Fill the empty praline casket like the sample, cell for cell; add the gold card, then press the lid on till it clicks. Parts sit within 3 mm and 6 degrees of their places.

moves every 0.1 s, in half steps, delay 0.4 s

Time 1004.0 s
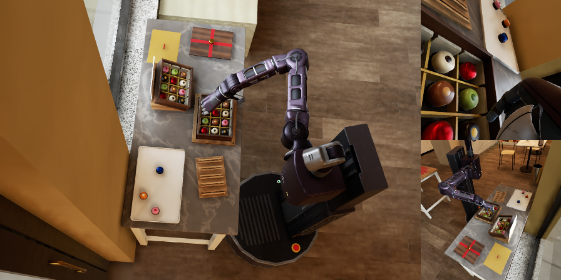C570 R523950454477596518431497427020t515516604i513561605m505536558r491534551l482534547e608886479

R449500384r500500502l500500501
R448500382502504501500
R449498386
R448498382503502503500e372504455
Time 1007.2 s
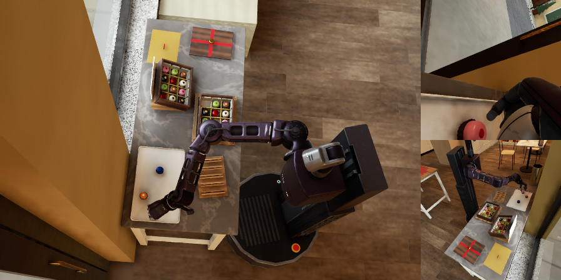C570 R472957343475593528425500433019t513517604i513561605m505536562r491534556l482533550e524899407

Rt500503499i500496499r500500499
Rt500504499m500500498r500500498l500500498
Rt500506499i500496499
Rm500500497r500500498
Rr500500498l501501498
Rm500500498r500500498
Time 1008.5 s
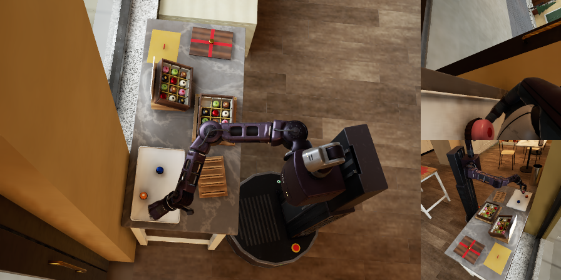C570 R472958343475593528425500433013t513522604i513557605m505536558r492534552l482534546e524901407

R540474592
R548494611
R549498615
R550500612
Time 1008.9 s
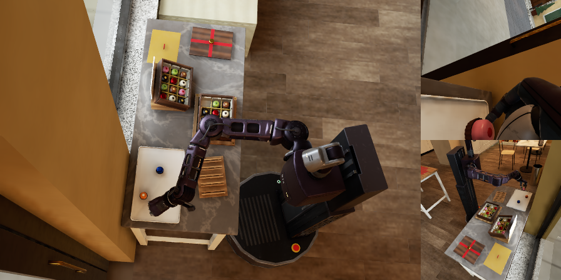C570 R473945345475593528425500433013t513522604i513557605m505536558r492534552l482534546e524892412

R550502612e557492606
R550502612
R551500614
R551500614
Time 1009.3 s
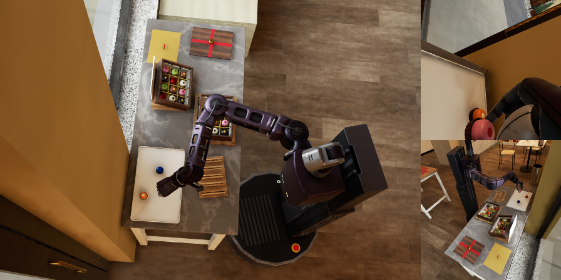C570 R481942365475593528426499433012t513522604i513557605m505536558r492534552l482534546e529891432

R551500614
R548500613
R548500613
R549500615
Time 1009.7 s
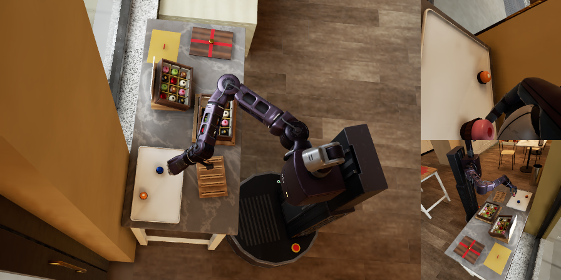C570 R490942387474593528426499433012t513522604i513557605m505536558r492534552l482534546e542889453

R550500612
R548500613
R548500611
R546500613e620494518
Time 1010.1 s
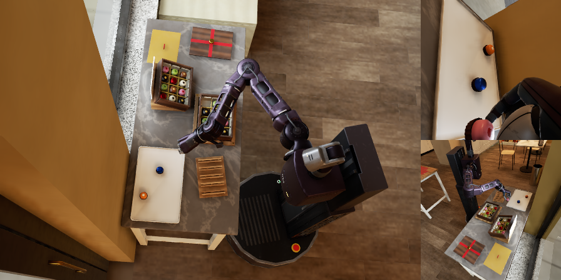C570 R500942410475593528426500433012t513522604i513557605m505536558r492534552l482534546e562889470

R546500612e614496510
R546500612e604496504
R547502607
R541510596
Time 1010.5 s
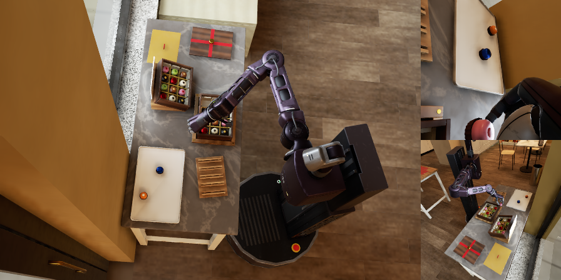C570 R510942432475593528426500433012t513522604i513557605m505536558r492534552l482534546e587888479

R532520578
R518536545
R508544519
R501534502
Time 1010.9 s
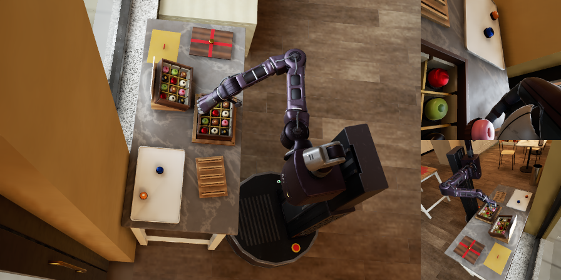C570 R519942454475593528425500433012t513522604i513557605m505536558r492534552l482534546e607887480

R499514498
hold
hold
hold
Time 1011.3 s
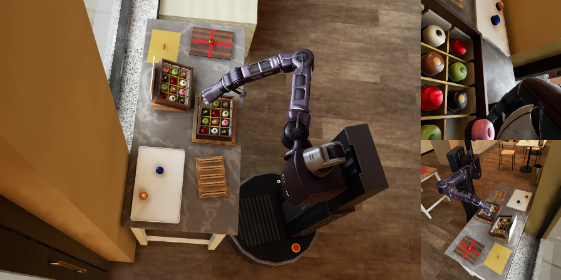C570 R524948465475593528425500433012t513522604i513557605m505536558r492534552l482534546e612885479

R499500496
R496500495
hold
hold
hold
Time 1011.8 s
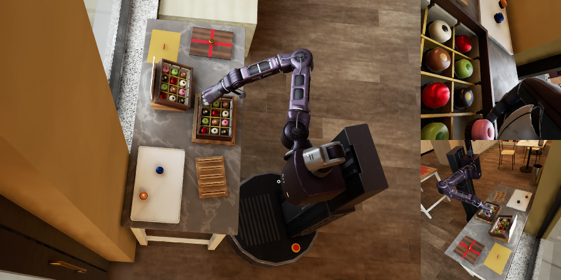C570 R524950465475593528425500433012t513522604i513557605m505536558r492534552l482534546e612885479

R499520496
R499538496e489510503
R501542498
R501532498t500503500
R501518498t500501500i500499500
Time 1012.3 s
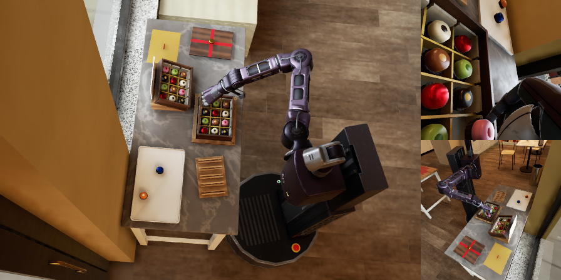C570 R523950465475593528425500433012t513522604i513557605m505536558r492534552l482534546e611885479

Rt500499500i500501500
Rt500498500i500502500
hold
hold
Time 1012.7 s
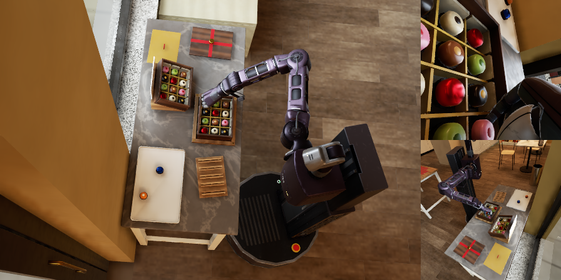C570 R523957465475593528425500433013t513522604i513557605m505536558r492534552l482534546e609887479

Rt501499500
hold
hold
R499498496t501498500
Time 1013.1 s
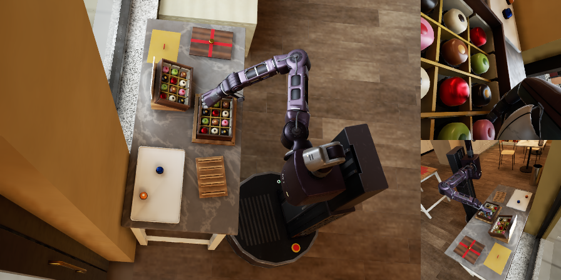C570 R523958465475593528425500433014t512521604i513558605m505536558r492534552l482534546e609887479

R499494496t501496500i500504500
R501490496
R501484496t502496500i500504500
R501474496t501497500
R499456496t500499500i500501500
R501436498i500499500m500500501r500500501l500500501
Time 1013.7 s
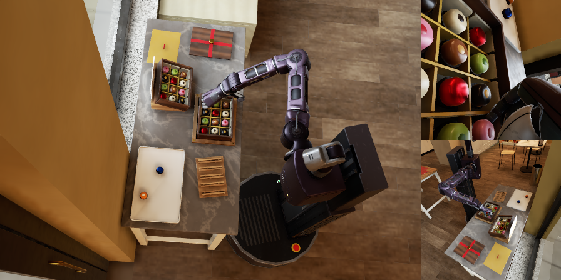C570 R523958465475593528425500433015t512520604i513559605m505536558r492534552l482534546e609887479

R501428496497500497500t499504500i500496500m500500505r500500504l500499504
R498434494489500491500e504502499
R496456493480500483500t499504500i500496500
R495478491475500478500t500503500i500496500
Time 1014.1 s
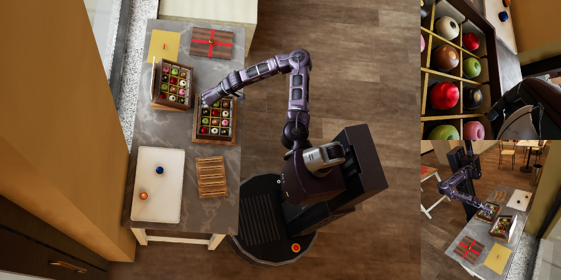C570 R524953464475593528425500433020t514516604i513563605m505536558r492534552l482534546e611886479

R495494491474500476500t500503500
R495498491474500476500t500503500i500497500
R496498493477500480500t500503500i500497500m500500499r500500499l500500499
R498498492483500484500t500501500i500498500m500501500r500499500l501500500
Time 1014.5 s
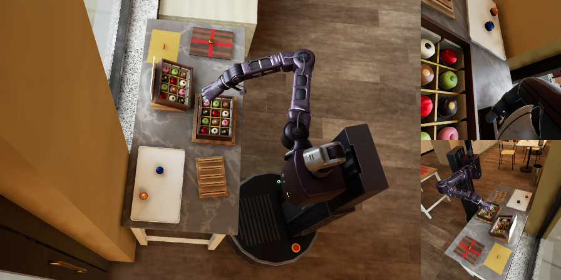C570 R524940464480596522425500433015t513520604i513559605m505536562r492534555l482533550e613885479

R498500494490500488500t500503499i500497499m500500499r500500499l500500499
Rt500499500i500501500m500500501r500500501l500500501
Rt500503500i500497500m500500499r500500499l500500499
Rt500502500i500497500m500500498r500500498l500500498
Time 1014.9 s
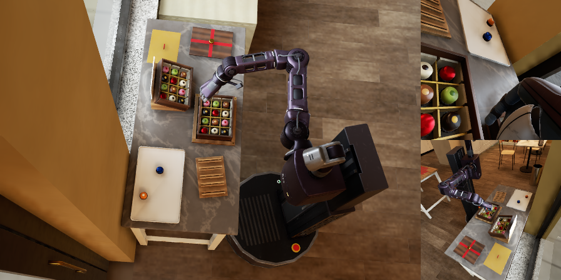C570 R523940462495600505425500433010t513523604i513555605m505536562r492534556l482533550e607886480

Rm500500497
Rt500498500i500502500m500500501r500500501l500500501
B498496500
Rt500498501 B495489500
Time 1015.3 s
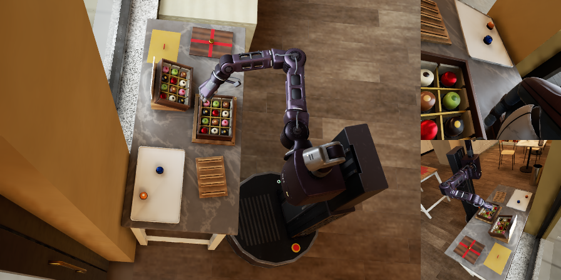C570 R523940461500600500425500433008t513524604i513554605m505536562r492534555l482533550e604886480

B491481500
B487473500
B484465500
B481459500
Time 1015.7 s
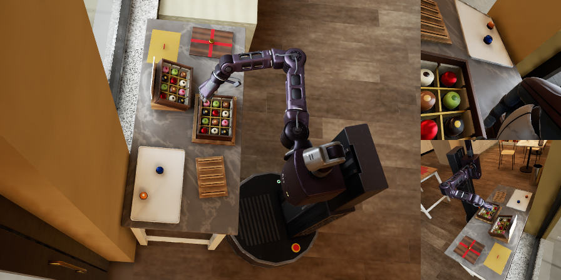C570 R523940461500600500425500433007t513525604i513553605m505536561r492534555l482533549e604886480

B478453500
R501498498 B475448501
B474444501
B472441500
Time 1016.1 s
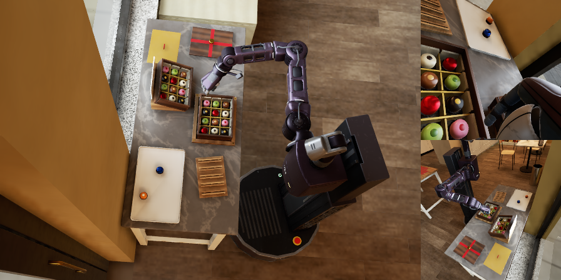C570 R526940473500600500425500433009t513524605i513554605m505537562r492534555l482533550e607886491

B471439500
B470437500
B471437500
B471438500
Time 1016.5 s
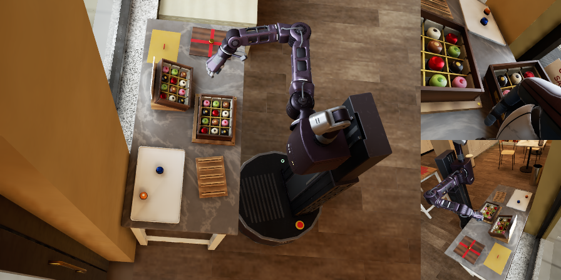C570 R531940495500600500426500433009t513524605i513554605m505537562r492534555l482533550e612886514

B472441500
B474445500
R500498494500500500500 B476448500
B479454501
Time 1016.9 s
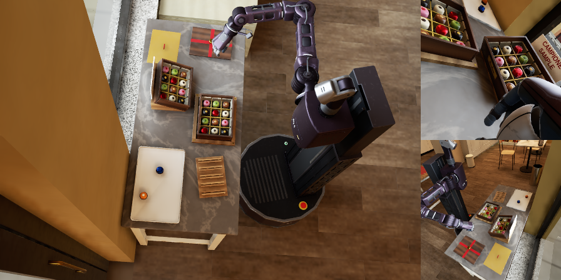C570 R538940522500600500425500433009t513524605i513554605m505537562r492534555l482533550e619886541

B481460501
B484467500
B488474500
B492482500
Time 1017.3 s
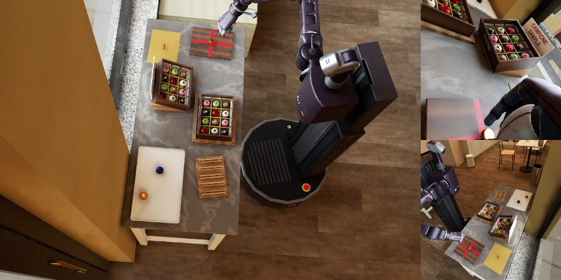C570 R544940547500600500426500433009t513524605i513554605m505537562r492534555l482533550e625886566

B496490500
hold
hold
hold
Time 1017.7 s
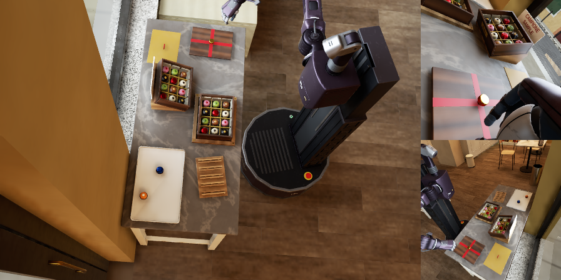C570 R547940563500600500426500433009t513524605i513554605m505537562r492534555l482533550e628886581

hold
hold
R471502488500510500500
R441502476500520500500
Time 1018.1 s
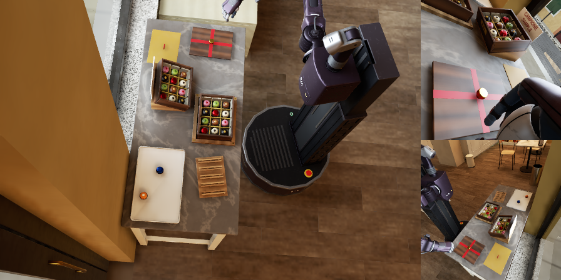C570 R548940565500600500426500433009t513524605i513554605m505537562r492534555l482533550e629886584

R409504462500530500500
R396506458500536500500
R389506456500540500500
R384504455501540502500
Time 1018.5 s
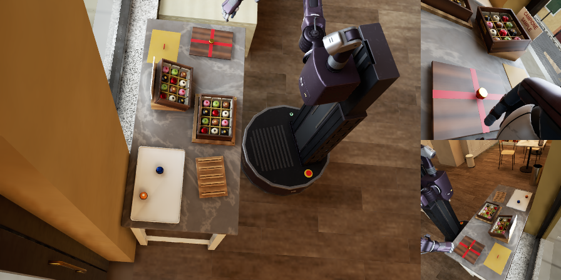C570 R546940565500600500424500435009t513524605i513554605m505537562r492534555l482533550e627886584

R386504455502540501500
R386504455502540501500
R387504457502542501500
R385504457501542502500e398508445
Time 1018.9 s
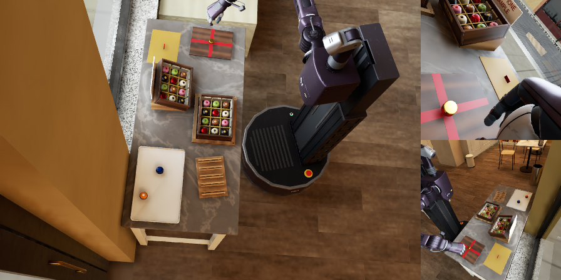C570 R527941558501600499412501453009t513524605i513554605m505537562r492534555l482533550e611887583

R384504455501542502500e391506430
R387504457502540501500e397506420
R391506457502540501500e404512410
R401512463503536503500e413512405
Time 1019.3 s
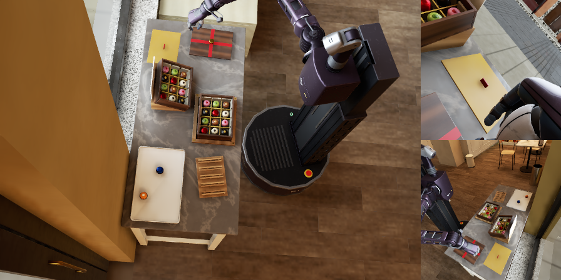C570 R505942550501600500402501478009t513524605i513554605m505537562r492534555l482533550e590890576

R426530470503528503500
R457548484502516501500
R484556494501508502500
R498550501
